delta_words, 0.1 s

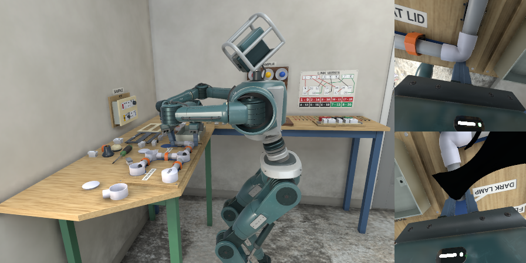R -146 394 1230, 21 98 -4, -20 0 -98, 23. L -21 398 1205, 0 100 0, 19 0 98, 0. Base. Camera 1277, -1 26 96, 100 4 0

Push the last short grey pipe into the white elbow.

R down 1 tipaway 0 open 13 L right 1 open 1 B500500500
